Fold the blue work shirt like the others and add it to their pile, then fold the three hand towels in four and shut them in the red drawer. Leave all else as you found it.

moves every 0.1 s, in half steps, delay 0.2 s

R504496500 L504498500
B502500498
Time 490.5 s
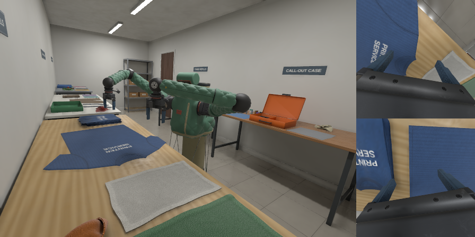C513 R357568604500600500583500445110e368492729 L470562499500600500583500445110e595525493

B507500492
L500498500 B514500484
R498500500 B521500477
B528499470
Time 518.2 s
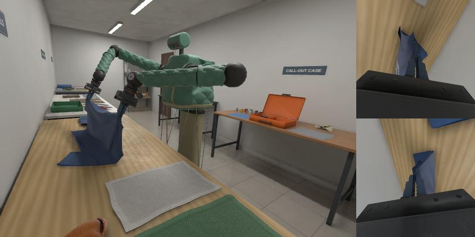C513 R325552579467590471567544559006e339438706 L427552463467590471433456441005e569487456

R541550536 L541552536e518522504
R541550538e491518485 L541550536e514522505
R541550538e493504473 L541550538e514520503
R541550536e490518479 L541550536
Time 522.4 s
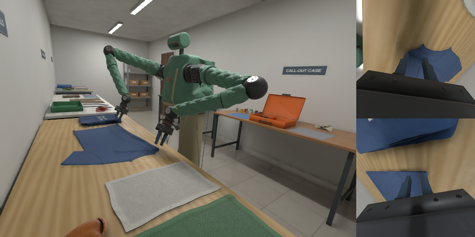C513 R365598623468590472568543560032e335440684 L477598496468590472432457440036e602500467

R458464460513500487500e524442460 L447464465511500485500
R452476453511500489500e519456446 L433474466509500487505
R448482451509500489500e518464433 L425478467509500489500
R449484449507500489504e517468425 L423480469509500491500
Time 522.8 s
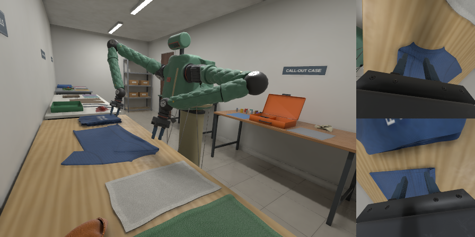C513 R358588619476595480572531563044e341426686 L471588490477595480429470437041e598496465

R451484449507500491500e510482435 L421480468509500491500
R451484449509500491503e500502456 L421482466509500491504
R449486449509500491500e490522477 L419484466507500491500
R449488447509500489500e478544502 L421484466507500491500
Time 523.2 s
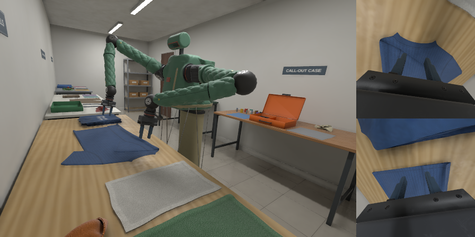C513 R346584607484598486573521565048e345420675 L455585482485598487427480435046e581496459

R449488447507500489500e468566521 L421482466509500489500
R450488451507500489504e461584530 L421482466509500491505
R448484451509500491500e467576513 L421484466507500491500
R452484453509500491500 L425484469507500491500
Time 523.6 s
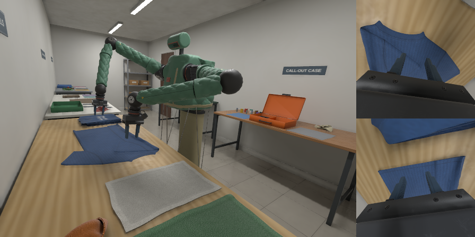C513 R337582596491599493575512566051e341426676 L440582475491599492426488434050e563495455

R464488460505500492500 L440486474507500493500
R476492474502500496500 L464490480504500496500
R489492487502500498500 L485494491
R498492496 L496494500500500500500
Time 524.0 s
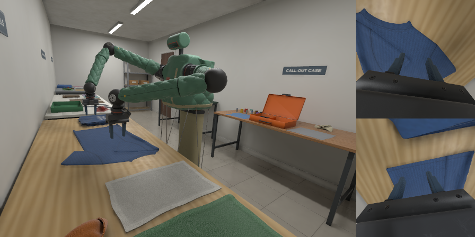C513 R325580585499600499575501566055e337436677 L422579467499600500425499434055e546495453

hold
hold
hold
hold
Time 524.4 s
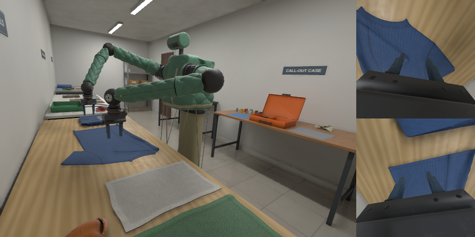C513 R324579583500600500575500566055e337437676 L420579466500600500425500434055e543495453

hold
R500498500
hold
R502498502
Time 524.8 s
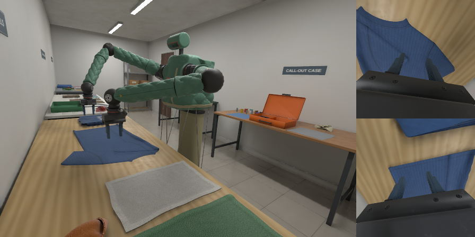C513 R323579583500600500575500566055e337437676 L419579466500600500425500434055e543495453

hold
hold
R498496500 L490496497
R494496495 L476494494
R489494489 L457494490
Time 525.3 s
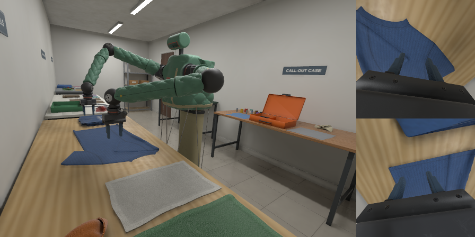C513 R323580583500600500575500566055e337437676 L420579466500600500425500434055e543495453

R484494482 L441492482e425504505
R482492478 L427492481e417500506
R480492478 L426490479
R482494482 L428492479
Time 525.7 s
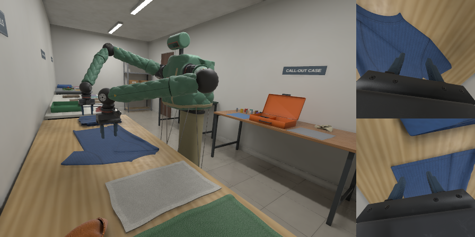C513 R321579580500600500575500566055e336438674 L411578463500600501425501434055e535495454

R482488480 L428488479
R482490478 L425492481
R482490478 L428492479e408508521
R482492478 L426492479e405508525
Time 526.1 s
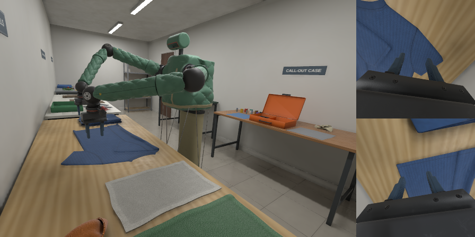C513 R316578575500600500575500566055e336440672 L395577458500600501425501434055e520496456

R482492478 L424490479e403512529
R482494478 L430494479e407516531
R484490480 L436492480e413512532
R489490485 L451492485
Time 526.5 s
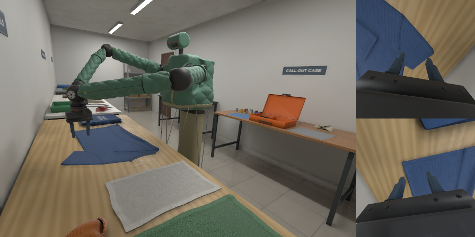C513 R312577570500600500575500566055e336441668 L379576454501600501425501434055e504496460

R493492491 L469492493
L488494497
hold
L504498498
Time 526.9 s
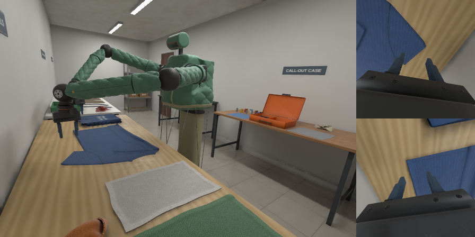C513 R309576567500600500575500566055e336442666 L367575450501600501425501434055e493496464

hold
R502498500
hold
R504496500
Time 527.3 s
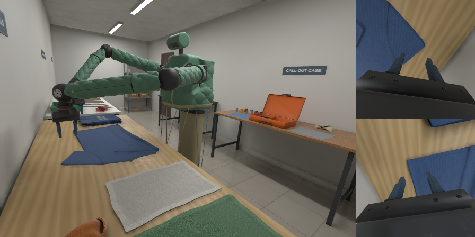C513 R309576567500600500575500566055e336442666 L367575450500600500425500434055e492496464

hold
hold
R504496500
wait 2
R502500500 L502500500
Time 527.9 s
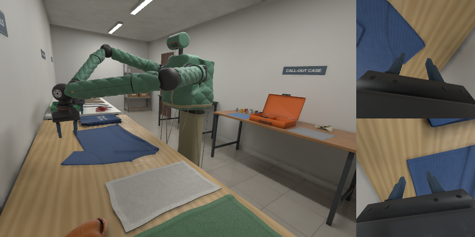C513 R309576567500600500575500566055e336442666 L367575450500600500425500434055e492496464

R502510500e498530480 L504510500e477524510
R502524500e498544480 L504524500e479538510
R502538502e496560482 L504540500e479554510
R502546500e494564481 L500546500e477558512
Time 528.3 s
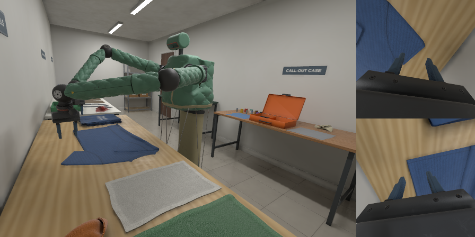C513 R309578567500600500575500566055e336443665 L367577450500600500425500434055e492497464

R504544500e496562480 L502544502e477556512
R504544500e496562482 L502542502e479556510
R504538502e496562484 L504538500e479554510
R504538502e496560484 L504538500e479552510
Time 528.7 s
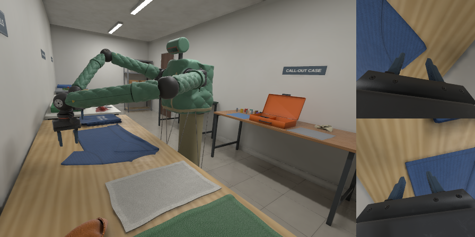C513 R309588567500600500575500566055e335452665 L367587450500600500425500434055e492506464

R502532500e498556484 L502532500e479548510
R502536500e498560484 L502536502e477554510
R502542500e496564484 L502542500e479558510
R502540500e496562484 L502542500e479556510
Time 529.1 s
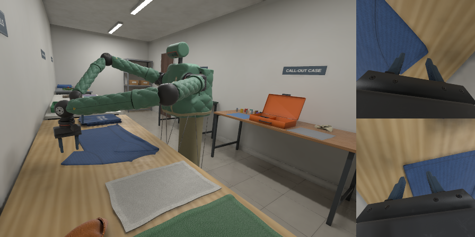C513 R309596567500600500575500566055e335461665 L367596450500600500425500434055e492515464

R502540500e496562484 L502540500e479554510
R502534502e497558486 L502534502e479550510
R502524502e497552488 L504524502e481546508
Re497536488 L504508500
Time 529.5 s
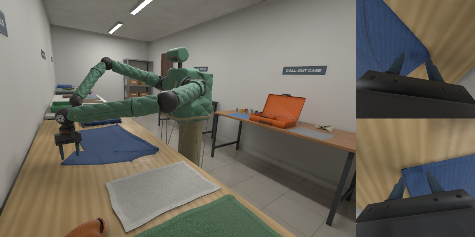C513 R309606567500600500575500566055e335470665 L367605450500600500425500434055e492524464

hold
R504496500 L502496500
hold
hold
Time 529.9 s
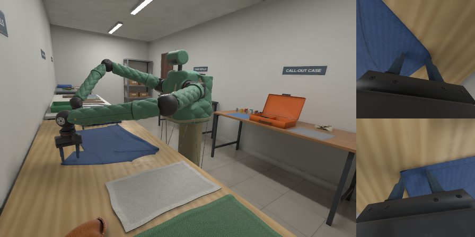C513 R309608567500600500575500566055e336474665 L367607450500600500425500434055e492529464

R500502500 L502502500
R500504500 L502506500
R502508500 L502512500
R502512500 L502516502
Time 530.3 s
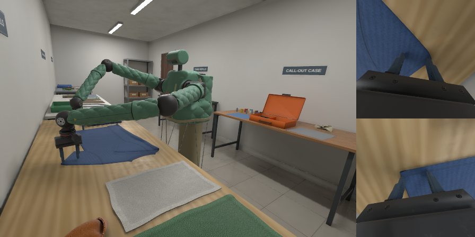C513 R309609567500600500575500566055e336475665 L367608450500600500425500434055e492529464

R500512500 L502514502
R500506500e498518474 L502508500
hold
R500502500 L502506500
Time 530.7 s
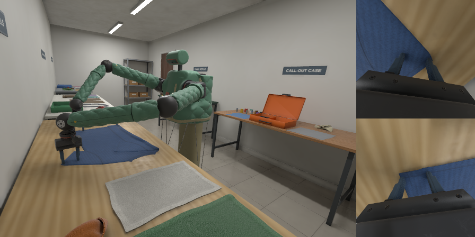C513 R309611567500600500575500566055e335476664 L367611450500600500425500434055e491531464

hold
hold
R502502502500500502495 L504506502500500500495
R504502502500500502490 L506506505500500500490
R506502505 L508506505
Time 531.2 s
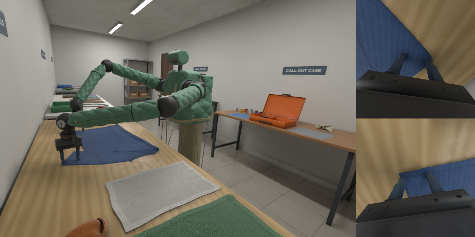C513 R309611567500600500575500566055e336476663 L367611450500600500425500434055e491531464

R507502507500500500490 L509506507500500498490
R507504507500500500496 L508506505500500498495
R507504507500500500492 L508506505500500500490
L510506505500500500490
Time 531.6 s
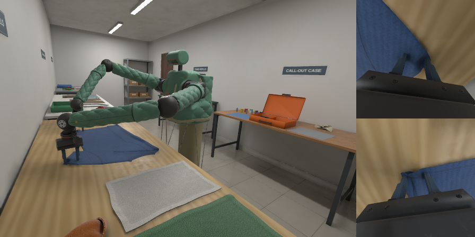C513 R309611567499600500575500566044e336475663 L367611451500600500425500434045e492531464

R506504505500502500496 L510506505500500500496
R507502507 L508506505
R507504507500500500495 L508506505500500498490
R507504507 L507506507
